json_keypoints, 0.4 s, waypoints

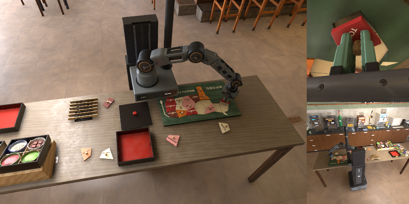R 252 546 43, 0 -1 -100, 80 60 -1, 12. Base. Camera 1076 -150 1148, -63 12 -77, 19 98 0
{"arm": {"points": [251.9, 546.9, 163.0, 238.7, 536.4, 43.1, 264.6, 555.6, 42.9]}, "base": [0.0, 0.0, 0.000]}

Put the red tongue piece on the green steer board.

{"arm": {"points": [251.6, 546.4, 159.1, 243.3, 539.5, 39.1, 259.6, 551.6, 39.0]}, "base": [0.0, 0.0, -0.001]}
